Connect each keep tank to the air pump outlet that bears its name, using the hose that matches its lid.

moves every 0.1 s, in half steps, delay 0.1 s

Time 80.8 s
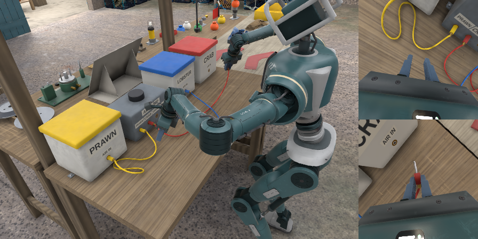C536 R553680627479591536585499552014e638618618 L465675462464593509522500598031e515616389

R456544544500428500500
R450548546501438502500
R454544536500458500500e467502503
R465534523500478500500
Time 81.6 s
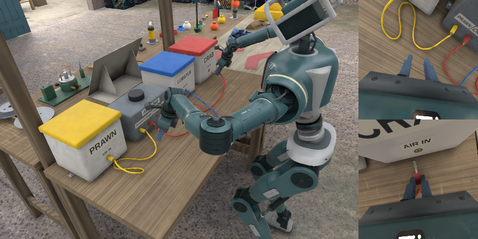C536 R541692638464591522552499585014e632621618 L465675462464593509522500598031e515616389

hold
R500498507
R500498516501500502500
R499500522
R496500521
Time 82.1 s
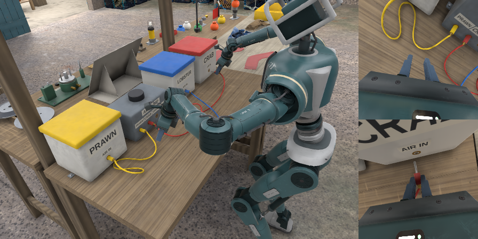C536 R541692641464590523552499585014e632621618 L465675462464593509522500598031e515616389

R491500517
R488500512
R487500510
R486500508
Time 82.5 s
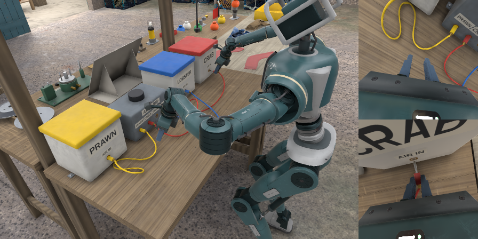C536 R539692644464590523552499585014e630621618 L465675462464593509522500598031e515616389

R484500509
R486500508
R484500509499500503500
hold
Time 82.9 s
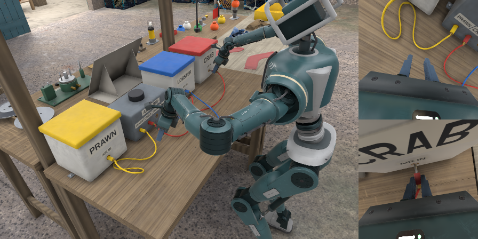C536 R536692645463590523552500585014e627621618 L465675462464593509522500598031e515616389

hold
hold
R490500506
R477500511
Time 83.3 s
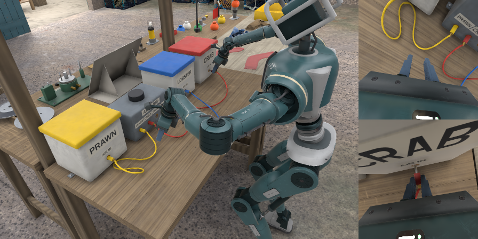C536 R536692645463590522552500585014e627621618 L465675462464593509522500598031e515616389

R470500516
R468500517
R465500519
R458500523
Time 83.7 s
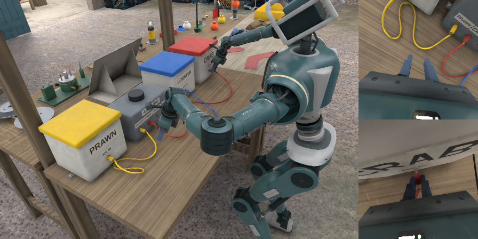C536 R534692646466591521552500585014e622622618 L466674462463593509522499598031e515616389

R455498522
R460498519
R464498517
hold
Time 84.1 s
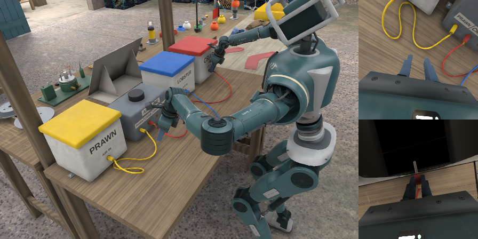C536 R532692648467592521553500585014e619622618 L466674462463593509522499598031e515616389

hold
R477498509
R490498503
R496496500
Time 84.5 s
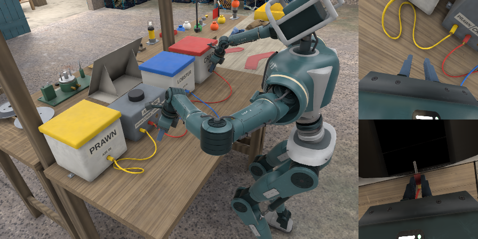C536 R532692648466591521552500585014e621622618 L465675462464593509522500598031e515616389

R501496497
hold
hold
hold
R502498499500500500500 B500500500
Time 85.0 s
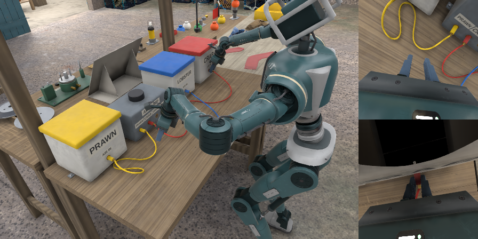C536 R532692648465591522552500585014e622622618 L465675462464593508522500598031e515616389

hold
hold
hold
R500500500
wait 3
R502500499500500500516
hold
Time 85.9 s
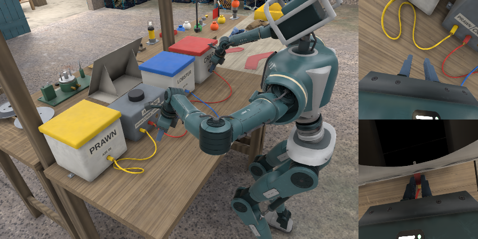C536 R532692648465591522552500585014e622622618 L465675462464593508522500598031e515616389

hold
hold
R502494499501500502500
R515470489502500503500
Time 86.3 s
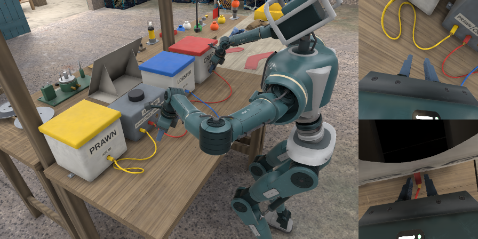C536 R533692648465591522552500585030e622622618 L465675462464593508522500598031e515616389

R535444477
R562434464
R579438453
R587450447500500500500
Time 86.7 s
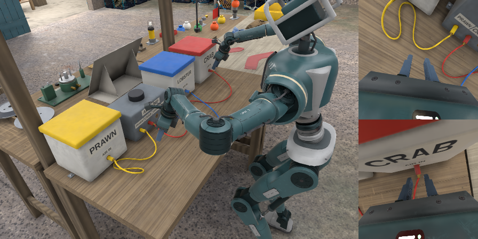C536 R542681642463590523552500585030e638619618 L465675462464593509522500598031e515616389

R584460449
R568472458
R547482473
R522492487
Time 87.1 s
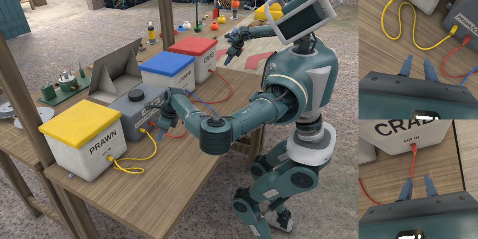C536 R558673632463590523552500585030e654621615 L465675462464593509522500598031e515616389

hold
hold
R500502500500500500500
hold
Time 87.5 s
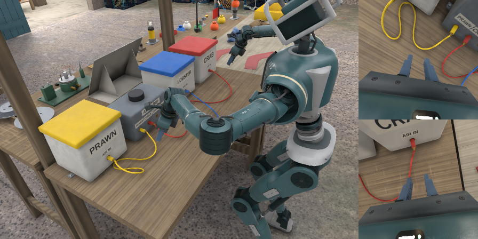C536 R559672631463590523552500585030e654621614 L465675462464593508522500598031e515616389

hold
hold
hold
hold
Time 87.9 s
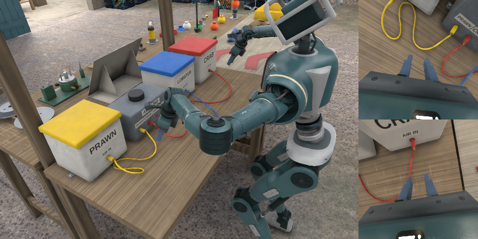C536 R559673631463590523552500585030e654621614 L465675462464593508522500598031e515616389

hold
hold
hold
hold
